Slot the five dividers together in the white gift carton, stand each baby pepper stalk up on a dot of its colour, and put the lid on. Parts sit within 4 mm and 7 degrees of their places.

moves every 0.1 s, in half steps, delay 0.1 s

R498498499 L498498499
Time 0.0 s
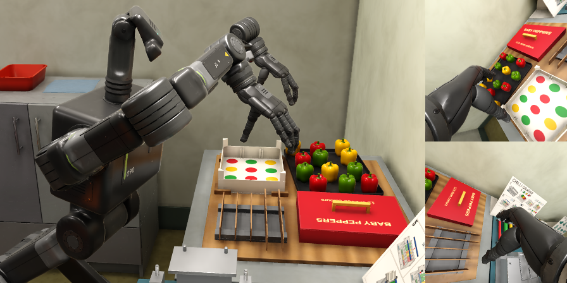C522 R534608529500600500592500460096t515488623i521606624m504606625r487607622l472604602e477570468 L548614634500600500408500540096t515512623i521394624m504394625r487393622l472396602e492618690

B498503503
B492509511
B484518522
B475528533
B467536541
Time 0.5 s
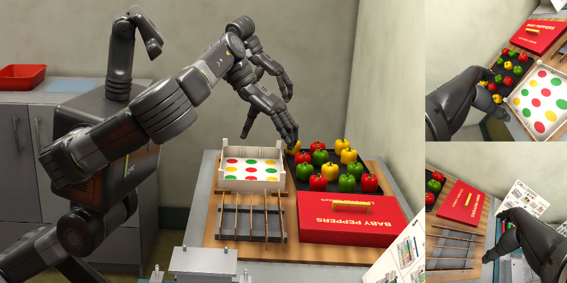C522 R533608543500600501594500465096t515488623i521606624m504606625r487607622l472604602e480569479 L542614648500600501406500535096t515512623i521394624m504394625r487393622l472396602e481618702

B461542549
L497498503 B457545554
B455548558
B454548559
B455547558
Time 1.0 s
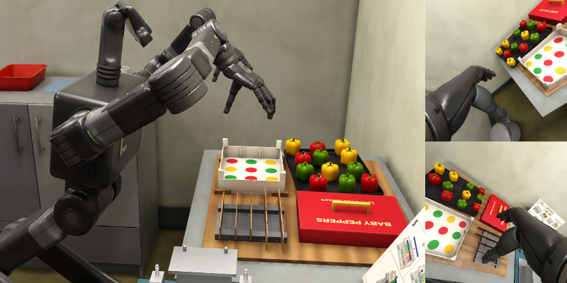C522 R523607594500600500599500485096t515488623i521606624m504606625r487607622l472604602e483570520 L511614699500600500401500516096t515512623i521394624m504394625r487393622l472396602e442618739

B457545556
B461541550
B467535542
B475528532
B484519522
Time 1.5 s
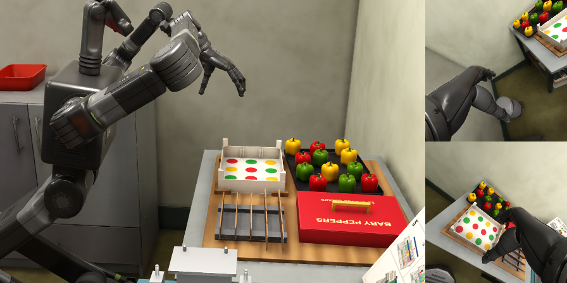C522 R506607635500600500600500501096t515488623i521606624m504606625r487607622l472604602e480570555 L476614736500600500400500499096t515512623i521394624m504394625r487393622l472396602e402617764

B492509511
hold
hold
hold
R497498503
